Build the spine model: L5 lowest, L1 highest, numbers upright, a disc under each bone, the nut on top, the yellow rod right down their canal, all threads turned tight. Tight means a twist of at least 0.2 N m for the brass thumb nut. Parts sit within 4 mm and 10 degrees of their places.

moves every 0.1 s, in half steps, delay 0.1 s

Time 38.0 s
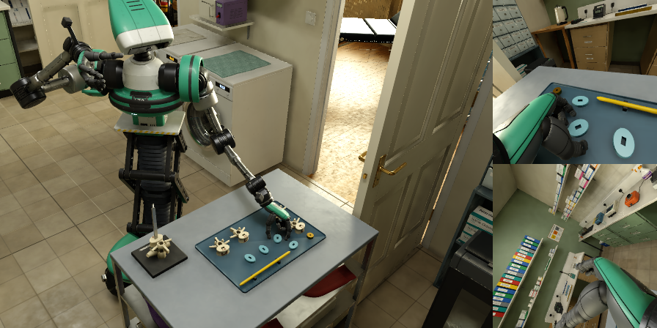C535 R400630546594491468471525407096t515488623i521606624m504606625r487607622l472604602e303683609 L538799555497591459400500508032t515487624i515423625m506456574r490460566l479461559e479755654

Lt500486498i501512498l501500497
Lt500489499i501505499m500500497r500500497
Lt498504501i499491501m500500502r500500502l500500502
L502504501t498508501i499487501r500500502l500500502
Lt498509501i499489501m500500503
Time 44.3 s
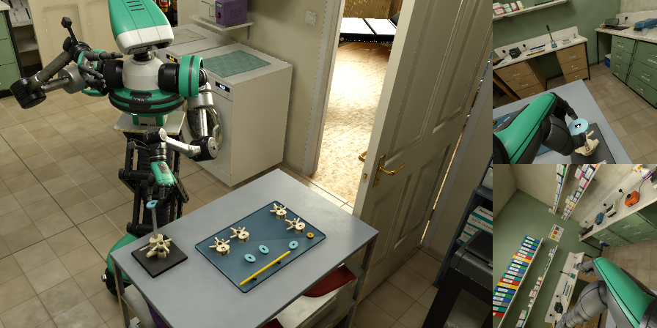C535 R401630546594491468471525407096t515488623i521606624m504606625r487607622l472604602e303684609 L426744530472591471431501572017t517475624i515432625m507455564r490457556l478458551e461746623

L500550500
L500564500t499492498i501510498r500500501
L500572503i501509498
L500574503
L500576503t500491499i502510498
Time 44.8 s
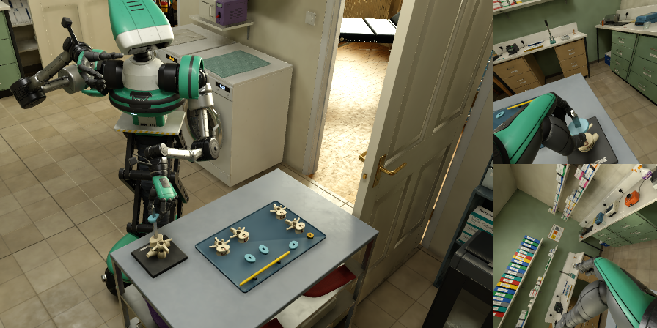C535 R400631546594491468471525407096t515488623i521606624m504606625r487607622l472604602e303684609 L426762530472591471431501572017t517475624i515432625m507455564r490457557l478458551e462751631

L500576503t500489498i502512497m500500499r500500499
L500570503t500487497i502514496
L500558503t500486497i502516496
L500540503t500484496i502517495
L500522503t500483496i503518495
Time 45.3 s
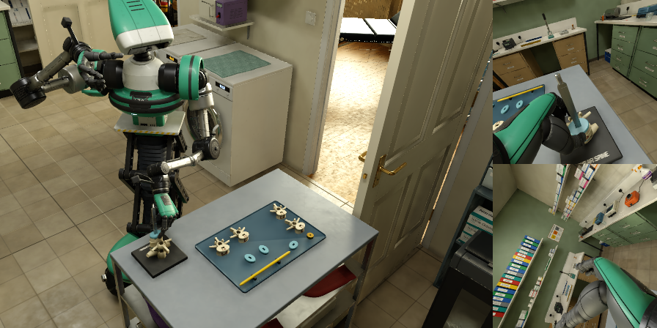C535 R400631546594491468471525407096t515488623i521606624m504606625r487607622l472604602e303684609 L426778530472591471431501572016t517474624i515432625m507455563r490457556l478458551e462754637

L500510503
hold
hold
L500496500t499488497i501514496
L500494500t500496499i500505499
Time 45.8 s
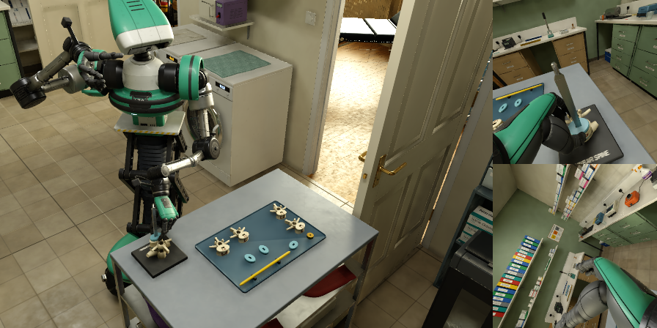C535 R400631546594491468471525407096t515488623i521606624m504606625r487607622l472604602e303684609 L426778530472591471431501572016t517474625i515432625m507455563r490457556l478458551e462754637

L502492501t500501500i500499500
L502488504t500501500i501499500
L507476507t500501500i501498500
L515462513t500502500i500498500
L529450528t500506500i500495500m500501502r500501501l500501501
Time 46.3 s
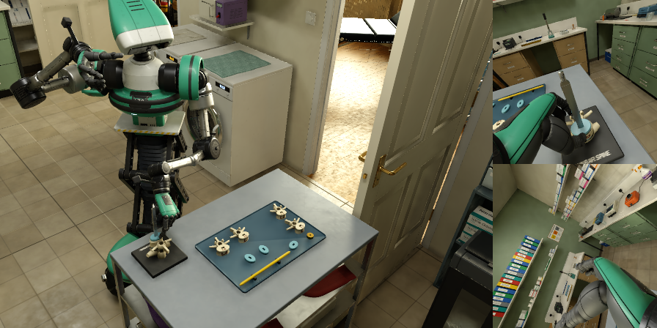C535 R400631546594491468471525407096t515488623i521606624m504606625r487607622l472604602e303684609 L428773532472591471430501572019t517476625i516429625m507455563r490457556l478458551e463754637

L542448537500496500500t499511500i500490500m500501506r500502504
L554462535501486498500t498515500i499485500m500502507l500502505
L562482526501474498500m500501507r500501507l501501504
L566506514503460500500i499494500m499500505l501502504
L569526502504448498500m499499504r500501504l501501503
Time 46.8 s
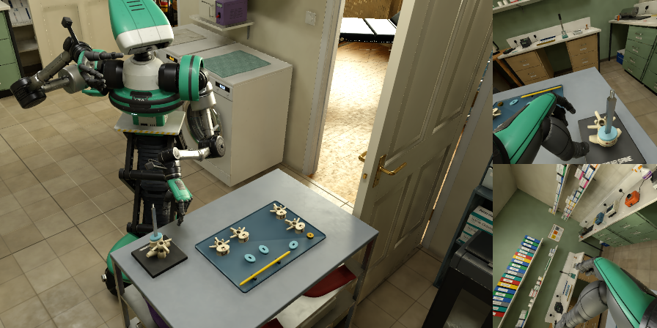C535 R401630546594491468471525407096t515488623i521606624m504606625r487607622l472604602e303684609 L443766540478592467418501557042t515492625i515413626m507457572r490459563l479461556e468755642

L570536498504444498500r500500502
L570536498504442498500r500500502l500500502e482496485
L568536497504442498500e480494476
L569536495504442498500e482490470
L568536497504442501500l500499501e498484462
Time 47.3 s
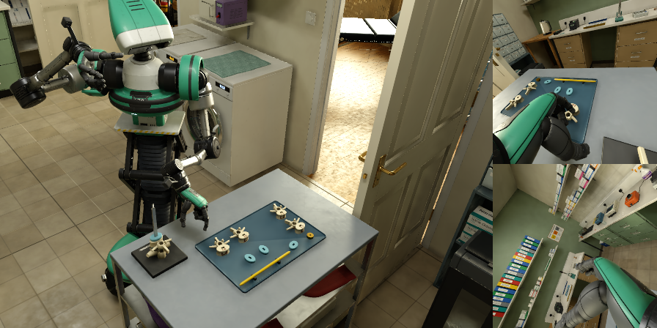C535 R401631546594491468471525407096t515488623i521606624m504606625r487607622l472604602e303684609 L463776539498593463400500507043t515493625i515413626m506456574r490460566l479462559e462754638

L568532497503442500500e500480458
L569532495503444500500e491480457
L562530495503448500500
L546522498503462500500
L529514501502476501500
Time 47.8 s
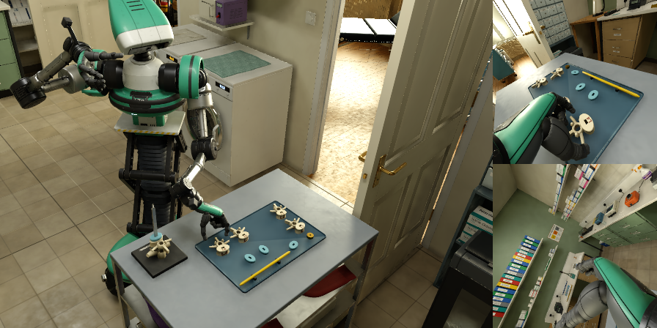C535 R401631546594491468471525408096t515488623i521606624m504606625r487607622l472604602e303684609 L481785538514594469409500458043t515493625i515413626m506456574r490460566l479461560e460749627

hold
L504500501500498500500
hold
hold
L502510497
L507522493
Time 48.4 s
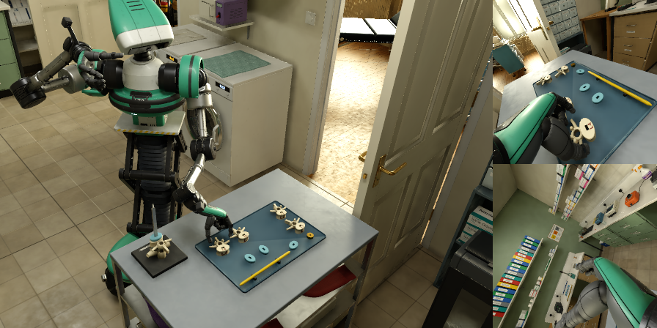C535 R400631546594491468471525407096t515488623i521606624m504606625r487607622l472604602e303684609 L483786537515594470410500456043t515493625i515413626m506456574r490460566l479461560e460748626

L512536489500498500500
L515544489
L510542492
L505532496
L501522498
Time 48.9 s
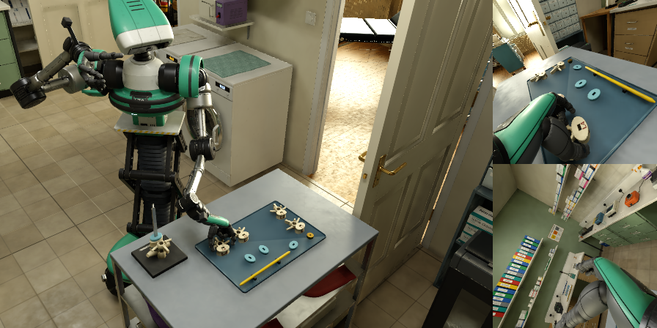C535 R401631546594491468471525407096t515488623i521606624m504606625r487607622l472604602e303684609 L486796535515594470411500455043t515493625i515413626m506456574r490460566l479461560e459747623

L500512500
L499506502
hold
hold
hold
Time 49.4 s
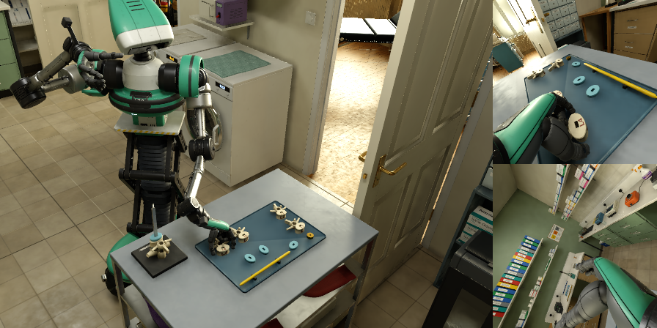C535 R401631546594491468471525407096t515488623i521606624m504606625r487607622l472604602e303684609 L486799535515594470411500455043t515493625i515414626m506456574r490460566l479461560e459747623

Lt500497500i500504500
hold
Lt500497500i500504500
Lt500497500i500504500
Lt500497500i500504500
Lt500497500i500505500
Lt500497500i500505500
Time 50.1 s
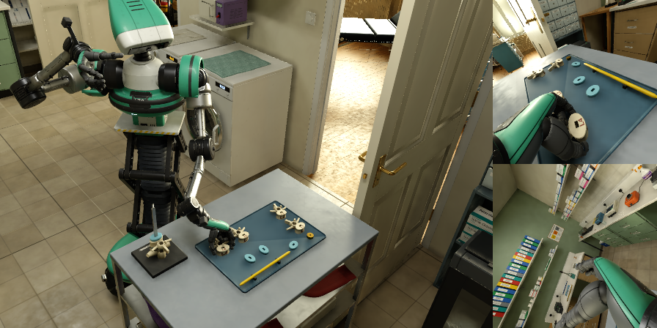C535 R401631546594491468471525407096t515488623i521606624m504606625r487607622l472604602e303684609 L486799535515594470411500455035t515488625i515420626m506456574r490460566l479461560e459747623

Lt500497500i500505500
Lt500496500i500506500
Lt500496500i500506500
Lt500495499i500506499
Lt501484497i502516496m500500498r500500497l500500498
Lt502473494i503526492m500500497l501500497
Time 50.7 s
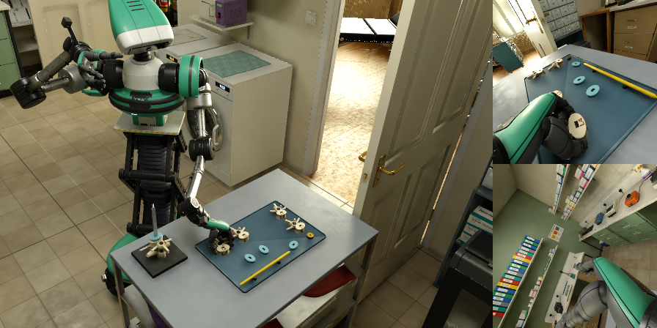C535 R401631546594491468471525407096t515488623i521606624m504606625r487607622l472604602e303684609 L486799535515594470411500455029t515485624i515426626m506456574r490460566l479461560e459747623

Lt502471493i503528491r500500497
L500490500t502469492i504528491m500500497r500500497l501499497
L500474500t502470493m500500497
L498456499500504500500m500500497r500500497l500500498
L494440498500510500500i503529491m500500497r500500497l500500498
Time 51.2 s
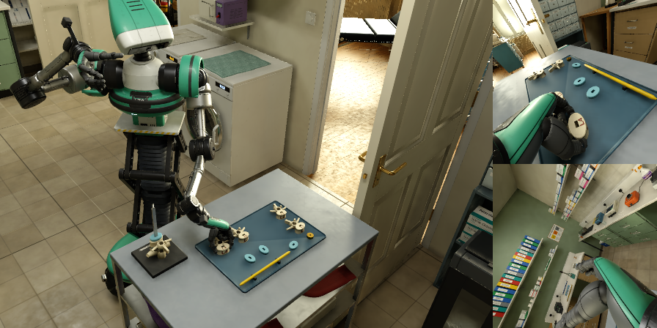C535 R401631546594491468471525407096t515488623i521606624m504606625r487607622l472604602e303684609 L485795535515594470410500456027t515484624i516427625m506456569r491460561l479460555e460747624

L485438497500524500500t502478496i502521495m500500497l500500498
L475450494500540500500t502482497i502518496m500500497r499499497l500499498e528514530
L469460493500550500500t502479496i504520495m501500497l500499498
L469464493500556500500t502476495i503524494
L467464491500556500500t502478496i503522495m500499498r500499499l500499499
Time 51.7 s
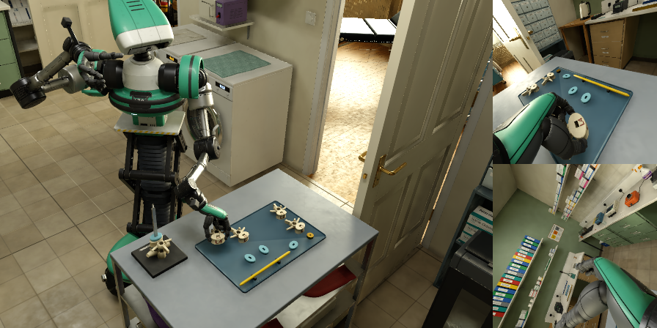C535 R401631546594491468471525407096t515488623i521606624m504606625r487607622l472604602e303684609 L478780533503594466400500493028t515484624i515427625m507456564r490459557l478459552e466750631

L466464493499556502500t502476495i503524494l500499499
L467464491499556502500t501484497i502516496r500499499
L467466491499556502500t501482497i501518496r500499499
L467464491500556500500t501484497i501516496e538492512
L467464491500556500500t502481497i502518496r500499499e539488508
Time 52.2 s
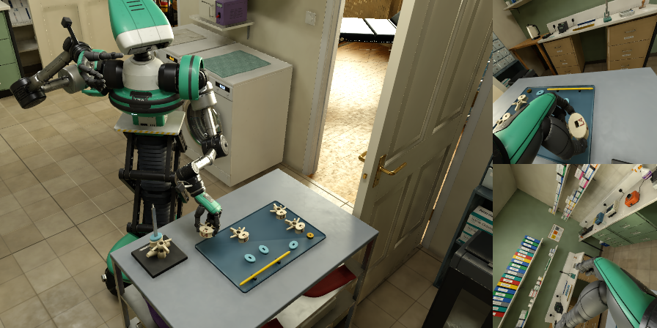C535 R400631546594491468471525407096t515488623i521606624m504606625r487607622l472604602e303684609 L469772531487594469408500540028t515484624i515427625m506455563r490458556l478458551e475750637

L465464490499556502500t502478496i503521495e534486504
L465464490500554503500t502475495i503523494
L466464489500554503500t502472494i504526492
L466462489499556502500t502470493i504529491
L466464489499556502500
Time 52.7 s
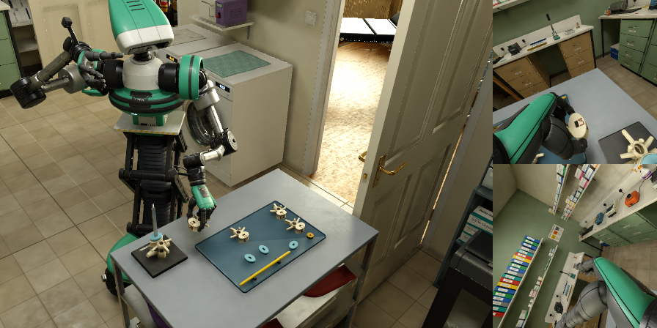C535 R401631546594491468471525407096t515488623i521606624m504606625r487607622l472604602e303683609 L459762529473594480441500581028t515484624i516427626m506455563r490457555l478458551e483746636

L466464489499556502500
L466464489500556503500
L466462489500556503500
L465462488499556502500
L464464489500554500500
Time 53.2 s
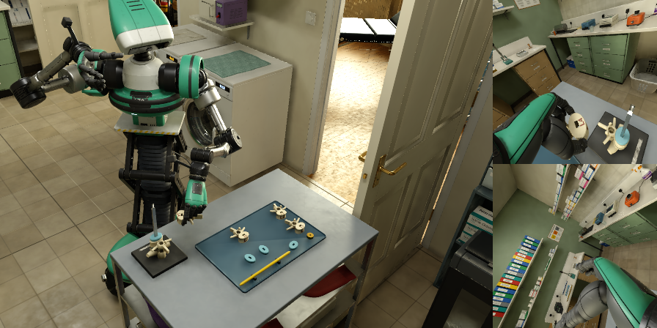C535 R401631546594491468471525407096t515488623i521606624m504606625r487607622l472604602e303683609 L449753527467594496490500600028t515484624i515427625m506455563r490457555l478458551e486739628

L464464489502554501500
L462464488500556503500
L462462488499556502500
L461464490499556502500
L462464491500554500500
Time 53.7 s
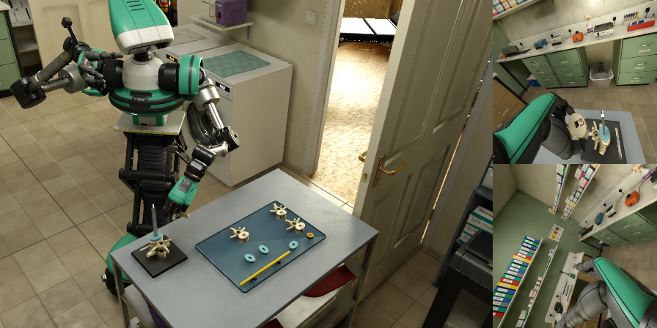C535 R401631546594491468471525408096t515488623i521606624m504606625r487607622l472604602e303683609 L439743525469594514542500591028t515484624i515428625m506455563r490457555l478458551e480729614

L464466492500552500500
L469470493499544502500
L479480495499530502500
L490488498500516500500
Lt502473494i504525493
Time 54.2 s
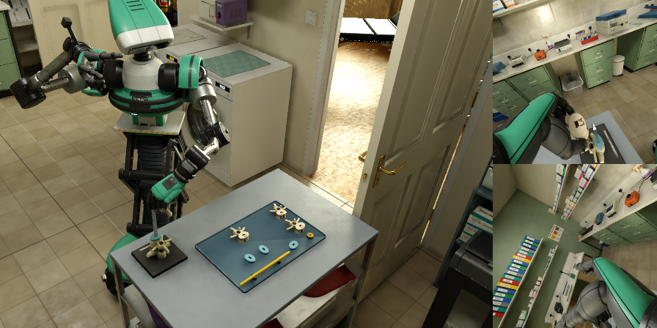C535 R400631546594491468471525407096t515488623i521606624m504606625r487607622l472604602e303683609 L431736523477594525574500568028t515484624i515428625m506455563r490457555l478458551e472718604

Lt501482497i502517496
Lt501486498i501513497
hold
L496500502
L493500507498500499500
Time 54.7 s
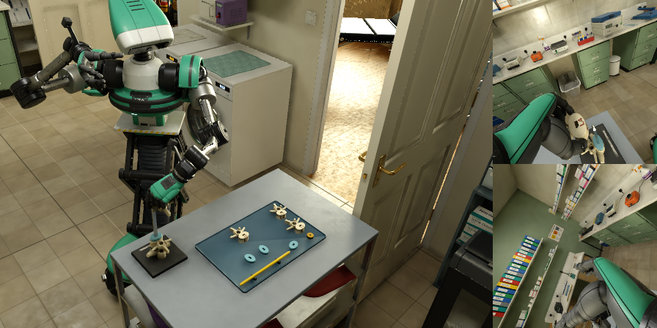C535 R401631546594491468471525407096t515488623i521606624m504606625r487607622l472604602e303683609 L431736523477594525574500567029t515484624i514427625m506455563r490457555l478458551e472718604

L486502517497500498500
L479504527496498495500t501484498i502515497
L479508527496498495500t501481497i503518496
L486514517t501478496i503521495
L493520507498500499500t502480496i503519495
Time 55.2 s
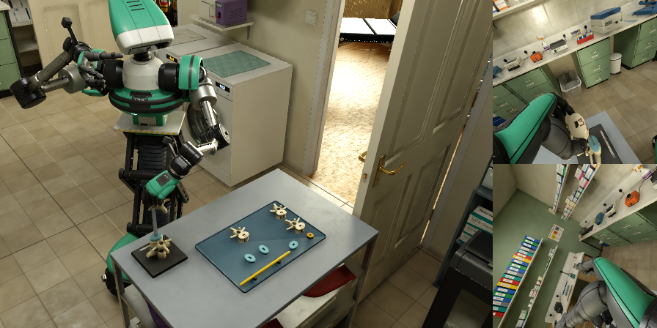C535 R400630546594491468471525407096t515488623i521606624m504606625r487607622l472604602e303683609 L426738528480596522574500568028t515484624i515427625m506455563r490457555l478458551e474724607

L496522502t501486498i502514497
L500528500
L500534500t501483497i502516496
L500542500t501480496i502519495
L499554502t502477495i503522494
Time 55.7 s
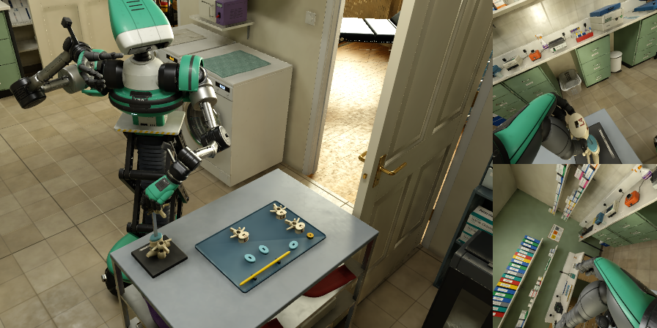C535 R401631546594491468471525407096t515488623i521606624m504606625r487607622l472604602e303683609 L426745528480596521574500568028t515484624i515427625m506455563r490457555l478458551e474727610

L500564500t502474494i503525493
L502570501t502471493i503527492
L502570501t502470493i503529491
L500570500t503470493
L500566500t502474494i504525493
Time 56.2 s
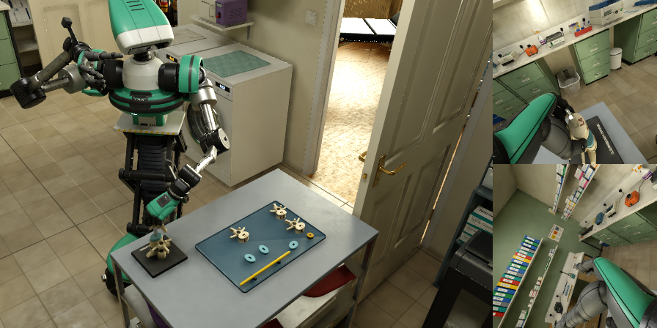C535 R400631546594491468471525407096t515488623i521606624m504606625r487607622l472604602e303683609 L426766528480596522574500568028t515484624i514428625m506455563r490457555l478458551e472733613

L502558501t502477495i504521494
L502544501t501485498i503514498
L500526500t501486498i502513498
L500512500
Li501514497
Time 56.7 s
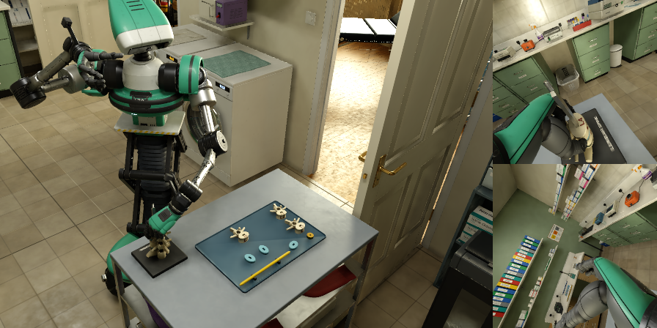C535 R401631546594491468471525407096t515488623i521606624m504606625r487607622l472604602e303683609 L426776528480596522574500568028t515484624i515427626m506455563r490457555l478458551e471735614

hold
hold
hold
L500498500t500493499i501507499
Lt500499500i500499500
L500496500t500501500
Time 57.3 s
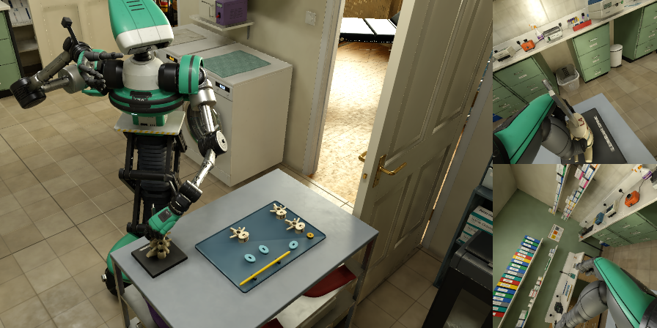C535 R401631546594491468471525407096t515488623i521606624m504606625r487607622l472604602e303683609 L426776528480596521574500568029t515485624i515426626m506455563r490457555l478458551e471735614

L500492500t500501500i500499500
L505480496t500502500i500498500
L511468488t500503500i500497500
L522454476t500507500i500491500m500501504r500501504l500502503
L533448467i500491500m500501506l500501503
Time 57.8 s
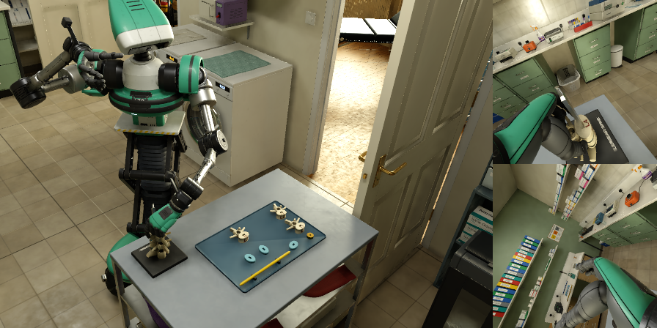C535 R400631546594491468471525407096t515488623i521606624m504606625r487607622l472604602e303683609 L429769526480596521574500568036t515489625i515421626m506455563r490457556l478458551e471732612

L542452464500492500500t500503500m500500506r500502507l501502505
L551466470502482501500i500498500m500500506r500501503l500501503
L555486487502468501500m500500505r500500502l500500503
L555504505500454500500m500501504r500500502l500500503
L556514515500448500500l501500502
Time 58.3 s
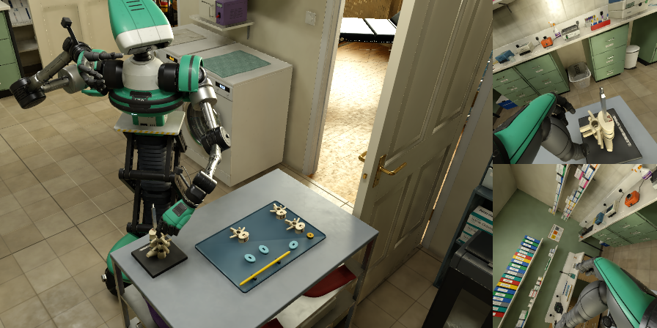C535 R400631546594491468471525407096t515488623i521606624m504606625r487607622l472604602e303684609 L442763520475595517556500583042t515492624i515415626m506456573r490459562l478460557e477730613

L555514516502446501500m500500501r500500502
L553516518500446503500m500500501r500500502l500500501
L553516518500446503500
L553516518502446501500l500501501
L555516516502444501500r500501501
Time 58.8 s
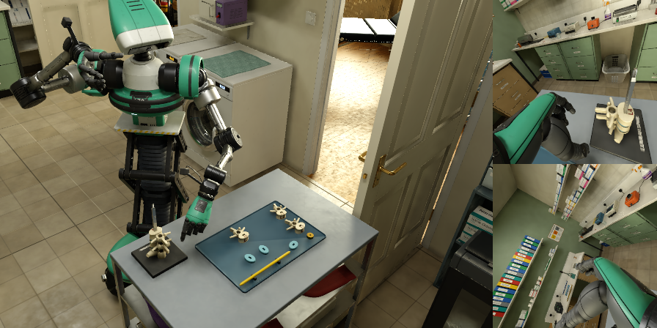C535 R400631546594491468471525407096t515488623i521606624m504606625r487607622l472604602e303684609 L457767524468595502507500600041t515492625i515415626m506457574r490459565l478460559e487739629

L552518517499444502500
L552518517499446502500
L552518517500446503500
L552516517500446503500
L552518517500446500500
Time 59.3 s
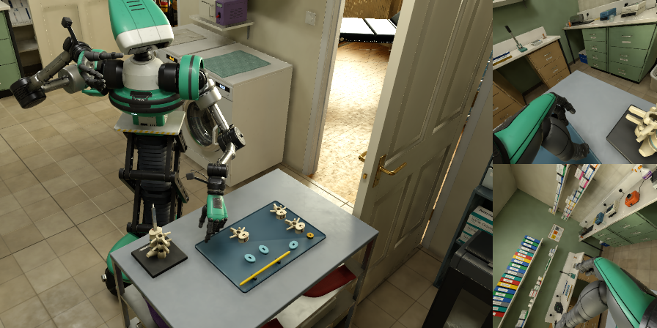C535 R401631546594491468471525407096t515488623i521606624m504606625r487607622l472604602e303683609 L471771528468594485457500590041t515492625i515415626m506457574r490460566l478461559e488745641

L552518517500444500500e489516522
L549518517500444500500
L549518517500444500500
L550518516500444500500
L550518516500446500500
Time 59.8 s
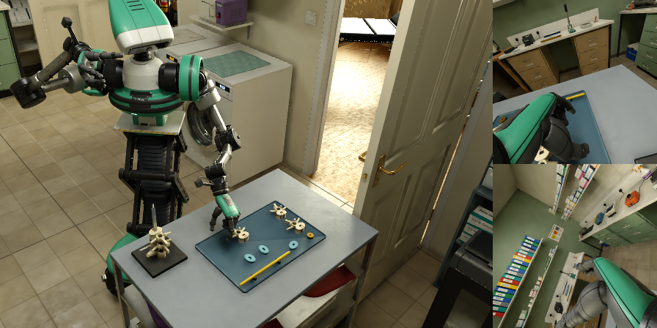C535 R401631546594491468471525407096t515488623i521606624m504606625r487607622l472604602e303683609 L486776532480593469417500556041t515492625i515415626m506457574r490460566l478461559e484750645

L547518516499446502500
L548518514499444502500
L548518514500444500500
L547520516500444500500
L548520514500444500500e481496472
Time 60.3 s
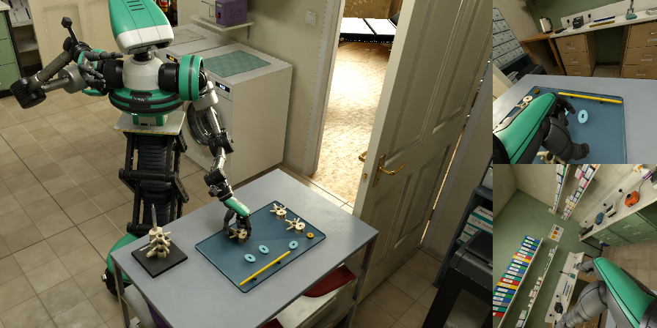C535 R401631546594491468471525407096t515488623i521606624m504606625r487607622l472604602e303683609 L501780536497592461400500507041t515492625i515415626m506457574r490460566l478461559e476752642

L547518513500444500500e484492464
L547516513500444497500
L547516513500446497500
L545516512498448499500
L544514511500452500500
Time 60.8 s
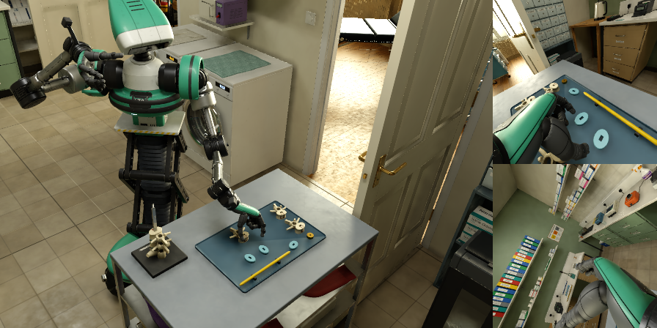C535 R400631546594491468471525407096t515488623i521606624m504606625r487607622l472604602e303684609 L516786540519591464412500453041t515492625i515415626m506457574r490460566l478461559e472749631

L531510507500464500500
L518506505500476500500
L509504504
hold
hold
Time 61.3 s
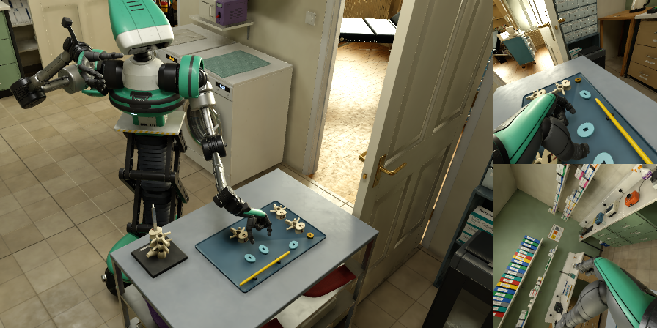C535 R401631546594491468471525407096t515488623i521606624m504606625r487607622l472604602e303684609 L520787541524591467420500440041t515492625i515415626m506457574r490460566l478461559e471745625

hold
L504510498t500496500i500504500
L509522494
L515534493498498499500t500496500i500504500
L516542491t500496500i500504500
L511542495500500500500i500504500
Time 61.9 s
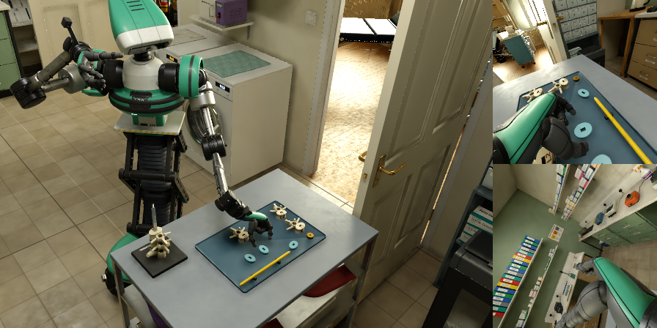C535 R400631546594491468471525407096t515488623i521606624m504606625r487607622l472604602e303684609 L523793540525591467420500440035t515488625i515419626m506457574r490460566l478461559e471743623

L506532499t500497500
L502522501t501495499i501507499m500500499
L500512500t500499500i500500499m500499500
Li500499500
Lm500500501
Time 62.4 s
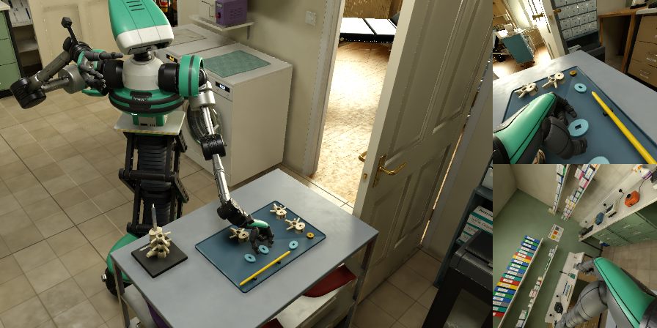C535 R400630546594491468471525407096t515488623i521606624m504606625r487607622l472604602e303684609 L524799539524591467420500440029t516484624i515423625m506456574r490460566l478461559e471742622

hold
Li500499500
hold
L500502500t499501500
L500498500
hold
L500498500t499501500
hold
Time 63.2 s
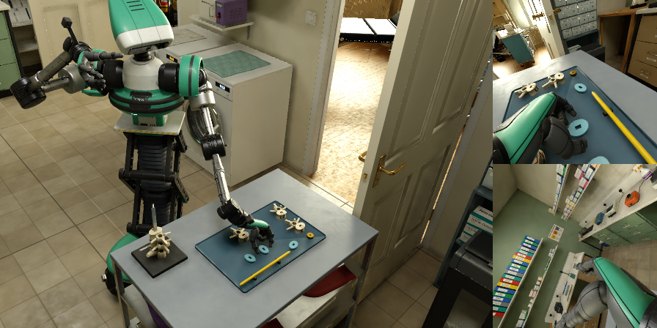C535 R401631546594491468471525407096t515488623i521606624m504606625r487607622l472604602e303684609 L524799539524591467420500440030t515485624i515422625m506456575r490460566l478461559e471742622

hold
Lt500495500i500505500
hold
Li500505500
Lt500496500i500505500
Lt500496500
